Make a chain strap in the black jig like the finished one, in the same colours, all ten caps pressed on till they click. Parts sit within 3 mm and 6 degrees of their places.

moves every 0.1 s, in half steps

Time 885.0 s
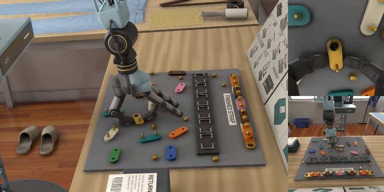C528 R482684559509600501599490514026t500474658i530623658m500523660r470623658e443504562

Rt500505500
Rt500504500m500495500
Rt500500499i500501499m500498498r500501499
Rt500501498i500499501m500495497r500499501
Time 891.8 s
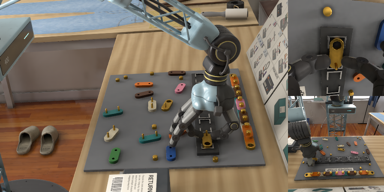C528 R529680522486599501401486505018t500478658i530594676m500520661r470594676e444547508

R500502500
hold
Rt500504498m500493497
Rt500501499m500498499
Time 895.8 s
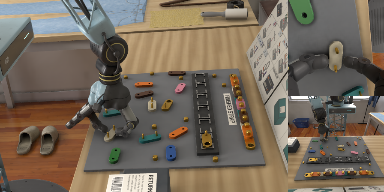C528 R461683542491599504408490539025t500475658i530624657m500523661r470625657e419512514

R500512498e510506500
Re502502502
hold
hold
Rt500502500m500497499
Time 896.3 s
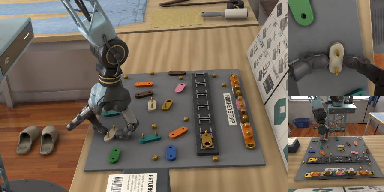C528 R461684542491600504408490539025t500475658i530624657m500523661r470625657e420513514

Rt500505500m500494499
hold
Rt500501500m500498500
Rt500500499m500497498r500499501
Rt500501498i500497503m500495497r500494505
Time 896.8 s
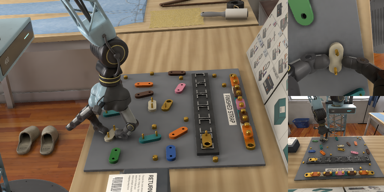C528 R461684542491600504408490539020t500476658i530624657m500520660r470624657e420513514

Ri500494505r500493506
R500494502t500503499i500493506r500493506
R500488500i500494505m500496499r500492506
R500474500t500503499i500494505r500493505
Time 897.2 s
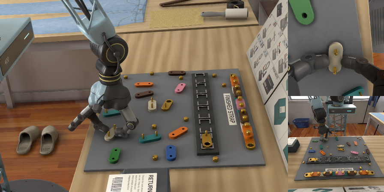C528 R461682542491600504408490539018t500477657i530617663m500519659r470615665e419512514

R504464499t500504499i500495504m500495499r500493505
R524452500500496500500t500505498i500495503m500494498r500492505
R549450500500490500500i500496503m500493497r500492505
R575460497500488502500t500505498i500496503m500492497r500492505
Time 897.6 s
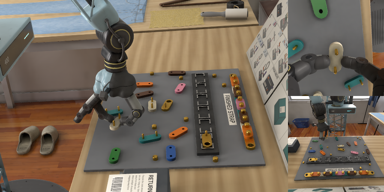C528 R468672542491600504407490535018t500477658i530612667m500519660r470606670e414508515

R593476498500488502500i500493504r500492505
R603490499500486502500i500496502r500493504
R606498500500486502500i500498501m500492496e548550484
R603502499500486502500i500495503
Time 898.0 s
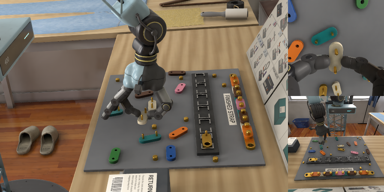C528 R489670541488599503404488525018t500477658i530607670m500519661r470599675e422515512

R603502497500488500500i500493504r500498501
R605500498500488500500i500494503r500498501
R603500499500486500500
R603504499500486500500i500497501r500498501
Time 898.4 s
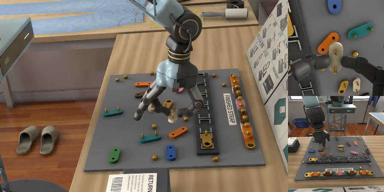C528 R510670541487599503402486516018t500477658i530600674m500519660r470598675e433527512

R601506499500488500500i500496502
R595512498500488500500
R583520498498488500500i500496502
R555528499498492498500
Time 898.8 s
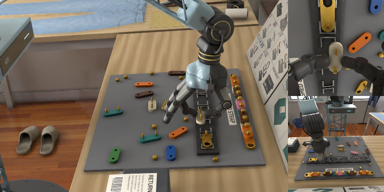C528 R529673540485599501401485508018t500477658i530596676m500519660r470597676e445539514

R527530502
R506520499
R502510500500500498500
hold
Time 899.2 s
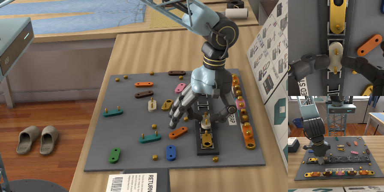C528 R531677540486599501401486507018t500477658i530595676m500519660r470597676e448543515

hold
hold
R496502499
R496506499
R496510499
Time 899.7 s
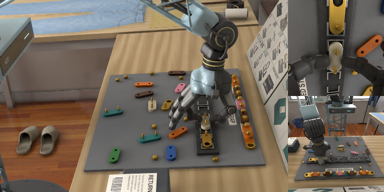C528 R530678540486599501401486507018t500477658i530595676m500519660r470597676e448543515

R498512500
R501510504
R503504506
R503504504e501508496
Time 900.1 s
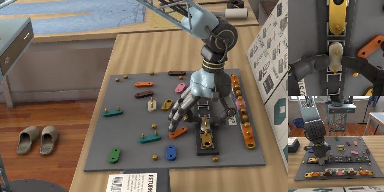C528 R530680541486599501401486507018t500477658i530595676m500519660r470597676e449544515

R500506500
hold
R498504500
hold
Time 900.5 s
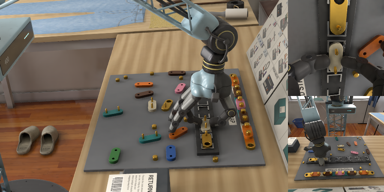C528 R530680541486599501401486507018t500477658i530595676m500519660r470597676e449545514

hold
Rt500503499m500496498
R500500498t500500501m500499500
Rt500499500m500501500
hold
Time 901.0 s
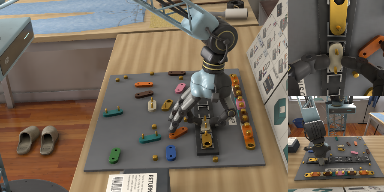C528 R530680540486599501401486507018t500477658i530595676m500519661r470597676e449545514

Rt500498500m500502500
Rt500497500i500505497m500504500r500505497
Ri500517491r500516491
R500496502i500517491r500520487
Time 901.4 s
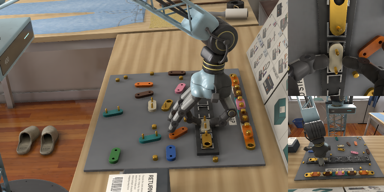C528 R530680540486599501401486507024t500475658i530600674m500522661r470601673e449545514

R500482502i500516490r500519487
R494464503i500510493r500513490
R471456511500512500500i500506495r500509493
R447460523500526500500i500507494r500506495
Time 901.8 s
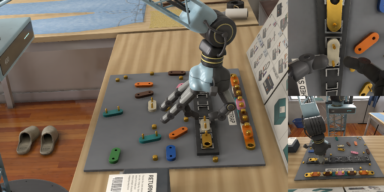C528 R528675542486599501401486510026t500474658i530615665m500523661r470621660e446540515

R428472532500534498500
R419484538500538498500i500506495
R414494541500540500500
R414498541500540500500
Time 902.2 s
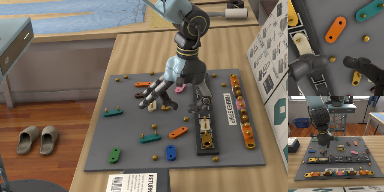C528 R512671549489599504407488536026t500474658i530617664m500523661r470624657e438526517

R416500541500538500500i500505496
R413498539500538500500i500505496
R416498541500540500500i500505496
R414498541500540500500i500504496
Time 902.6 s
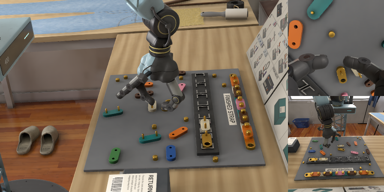C528 R495671558492599506421489560026t500474658i530622660m500523661r470624657e432514524

R416500541500538500500i500503497
R416500541500538500500
R416500541500538500500
R416500541500538502500
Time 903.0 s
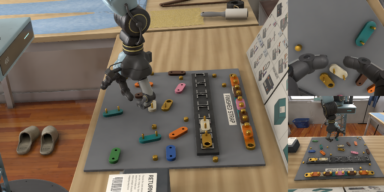C528 R478671566495600508441490580026t500474658i530624657m500523661r470624657e427504533

R415506539500538502500
R423514535500536500500
R444522528500526500500
R468526516500514502500
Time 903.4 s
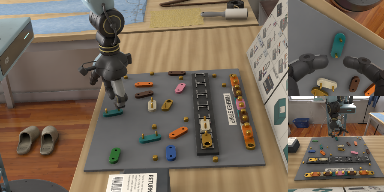C528 R462673574497600509462491592026t500474658i530624657m500523661r470624657e427498545

R487520506
R496510501500502500500
hold
hold
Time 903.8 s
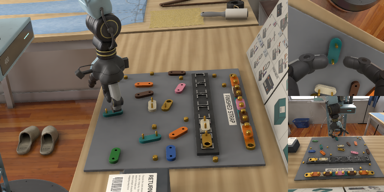C528 R461676575497600509465490593026t500474658i530624657m500523661r470624657e430499547

hold
hold
R500514500
R502530500500502500500
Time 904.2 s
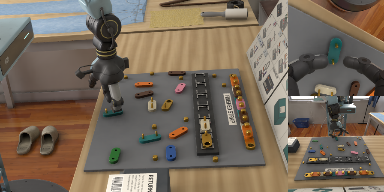C528 R461677574497600509465490593026t500474658i530624657m500523661r470624657e430499547

R502538500
R500534500
R498520500498500500500
hold
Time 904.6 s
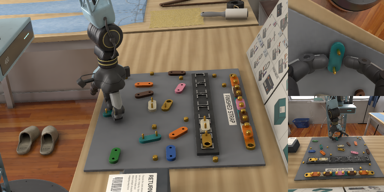C528 R461684574497600509466490594026t500474658i530624657m500523661r470624657e437504549

hold
hold
Rt500502500m500498499
Rt500505500m500494499
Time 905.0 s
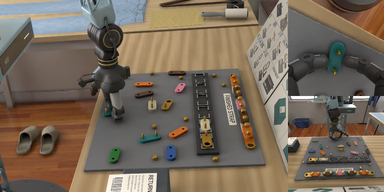C528 R461684574497600509466491594025t500475658i530624657m500523660r470624657e437504550

R500500500
Rt500504500m500495500
Rt500500499m500498499
Rt500501498i500496503m500495497r500497503
Rt500502498i500493506r500493506
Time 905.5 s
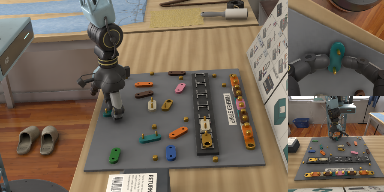C528 R461684574497600509466491594020t500476658i530624658m500520660r470624657e437504550

R500496500t500503499i500493506m500495498
R500486500i500492506m500495498r500493505
R500472500500498500500t500504498i500492506m500495498r500492506
R506462499502494500500t500505498i500492506m500494498r500492506
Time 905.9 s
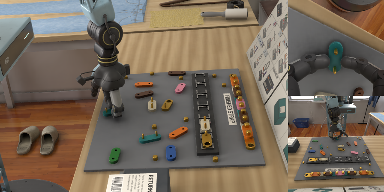C528 R461681574497600509465491593018t500477658i530615665m500519659r470615664e435502549

R526452496502482500500i500492505m500493498r500492505
R549450490502470502500i500492505m500493497r500492505
R571462486502464502500t500505498i500492505m500492497r500492505
R582478484502462502500i500492505r500492505
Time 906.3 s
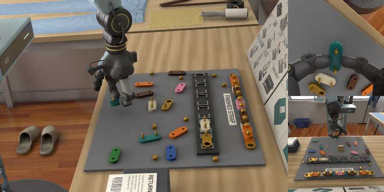C528 R469671573495599509449490585018t500477658i530605671m500519660r470606671e427500539

R588492483502462502500i500492504r500492504
R590498483502462500500
R588500483502462500500
R589500485500460500500i500496501m500492496r500496502
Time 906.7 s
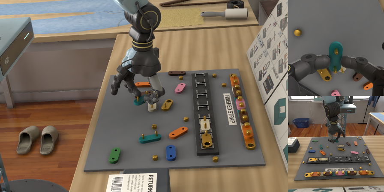C528 R488670569491599508428488568018t500477658i530597675m500519660r470598675e432510529

R589502485500462500500
R589502485500462500500
R588500483500462500500
R588500483500462500500
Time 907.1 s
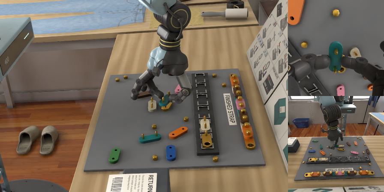C528 R506670566488599506412487545018t500477658i530594676m500519660r470595677e440521524

R588502483500462500500e538560483
R588506483502462500500e539562489
R586512483500462500500e542562497
R579518487500466498500
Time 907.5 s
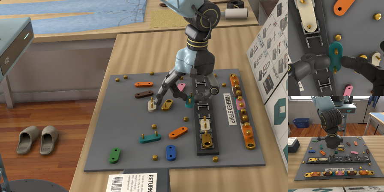C528 R524671562486599503403485519018t500477658i530594676m500519660r470595677e448535522

R554528493500476498500
R528532495500486498500
R508522499
R502510500
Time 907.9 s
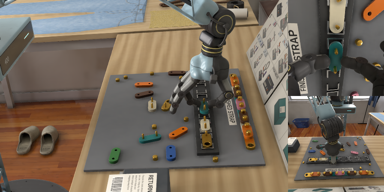C528 R532677561486599501401486506018t500477658i530594676m500519660r470595677e454543523

hold
hold
hold
hold
R499504504
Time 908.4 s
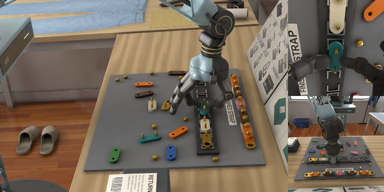C528 R532677560486599501401486507018t500477658i530594676m500519660r470595677e454543523

R497508507
R497512507
R500512502
R502508498
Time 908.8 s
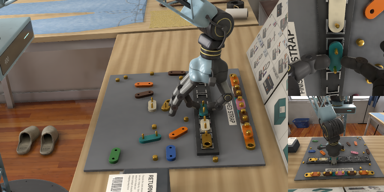C528 R531679561486599501401486507018t500477658i530594676m500519660r470595677e454544523

R503504493
R501506496
R500506500
R498506502
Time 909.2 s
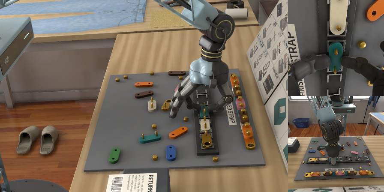C528 R532680561487599501401486507018t500477658i530594676m500519660r470595677e455544523

hold
hold
hold
Rt500503499m500496498
R500500500t500500501m500499500
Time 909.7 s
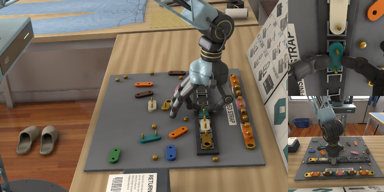C528 R532680561487599501401487507018t500477658i530594676m500519661r470595677e455544523

Rt500499500m500501500
hold
Rt500498500m500502500
Rt500498500i500502499m500502500r500502499
Rt500497500i500516492m500504500r500516491
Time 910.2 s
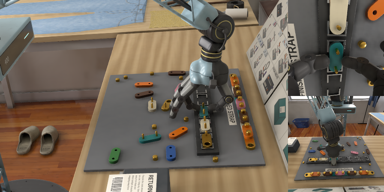C528 R532680561486599501401486507021t500476658i530594676m500521661r470595677e455545523

R500496500t500498500i500520489r500519489
R500480500r500519488
R494462503i500517488r500516489
R471454519500504500500i500511492m500500499r500512491
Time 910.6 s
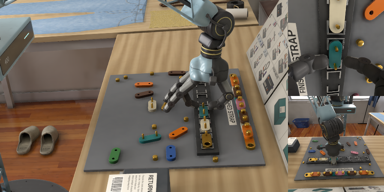C528 R531677561487599501401486507026t500474658i530615665m500524661r470616664e453542523

R444458538500508498500i500509493r500508493
R422470554499512496500i500505496
R411486562499512496500r500503497
R409502562500512498500e477450520
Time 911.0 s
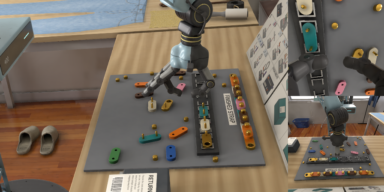C528 R517671571489599501402489514026t500474658i530624657m500523660r470620661e447528526

R418512557500512498500r500505496e485464521
R444522538r500505496
R469528521500504500500
R489522508
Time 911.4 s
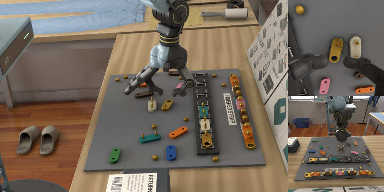C528 R505675580491600501402491520026t500474658i530625657m500523660r470624658e446524530

R494510503
hold
hold
hold
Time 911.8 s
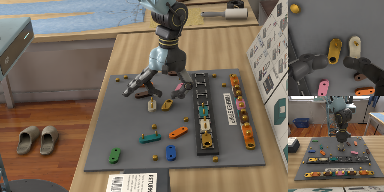C528 R504676580491600502403491520026t500474658i530625657m500523660r470623658e446524530

R500508500
R500518502
R502528502500502500500
R502530502
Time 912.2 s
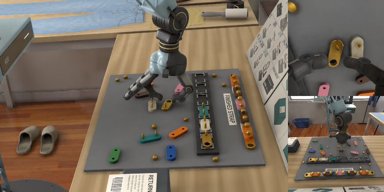C528 R504680580491600502403490521026t500474658i530625657m500523660r470623658e448526531

R500528500
R500520500
R500512500
hold
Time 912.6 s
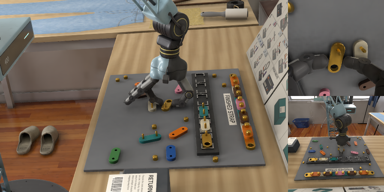C528 R504684580491600502403490521026t500474658i530625657m500523660r470623658e450529531

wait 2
Rt500504500m500497500r500501499
Rt500505500m500495500
hold
Rt500499500m500500501
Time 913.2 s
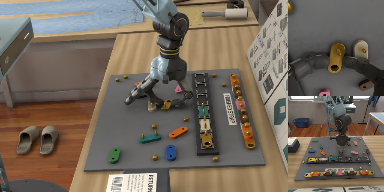C528 R504684580491600502403491521021t500477658i530625657m500521660r470623659e450529531

Rt500500499i500499501m500497498r500501499
Rt500501498i500496504m500495497r500498501
R500498500i500494505r500496503
R500492500t500503499i500493506m500496499r500496503
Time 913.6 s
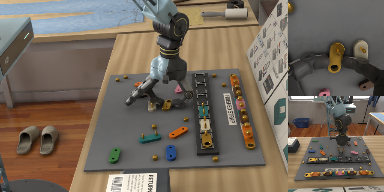C528 R504684580491600502403491521020t500476657i530622660m500520659r470618663e450529531

R500480500i500494505r500499501
R500466500t500504499i500493505m500496499r500499500
R508454513502498500500t500504499i500494504m500495498r500499500
R524448532500494502500t500505498i500494504m500493497r500497502
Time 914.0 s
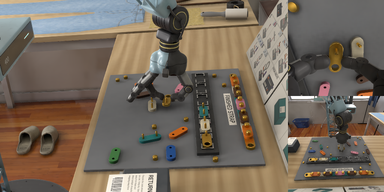C528 R505677581491600502403491521018t500477657i530613666m500519660r470613666e448525531

R544454553501492504500i500492505r500492505
R559468573501492504500t500505498i500492505r500492505
R565486582500492502500i500492505r500492505
R565496586500492502500i500492504r500492504
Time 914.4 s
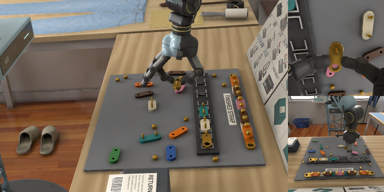C528 R516670595489599502402488515018t500478658i530605671m500519660r470606671e454528538

R565500586500492502500i500493504m500492497r500493504
R565502586500492502500e552550554
R565508582500492500500i500495502r500495502
R560516577500494500500
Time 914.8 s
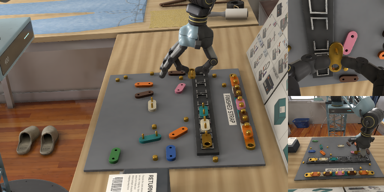C528 R529671612486599501401486509018t500478658i530598675m500519660r470599675e465538550

R545524559500494500500
R526530534i500498501r500498501
R510526512
R503514504
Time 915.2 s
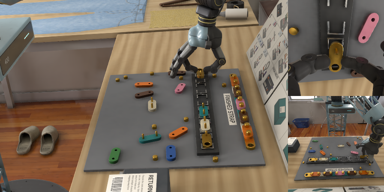C528 R536676621486599501401486507018t500478658i530595676m500519660r470595676e471546557

R500506502
hold
hold
hold
R497502496
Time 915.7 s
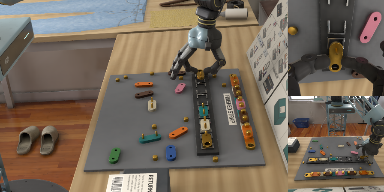C528 R536677621486599501401486507018t500478658i530594677m500519660r470595676e471547558

R495508495
R497512496
R498512500
R501508504
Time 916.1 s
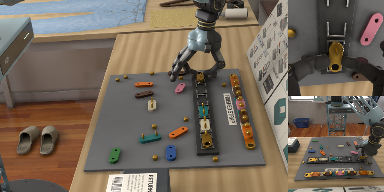C528 R535679620486599501401486507018t500478658i530594677m500519660r470595676e471547557

R503504504
R502506502
R500506500
hold
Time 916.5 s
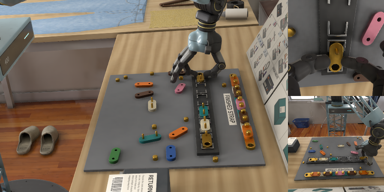C528 R536680621486599501401486507018t500478658i530594677m500519660r470595676e472548558

R500504498
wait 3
R500500500t500502499m500496498
Rt500500501m500499500
Rt500499500m500501500
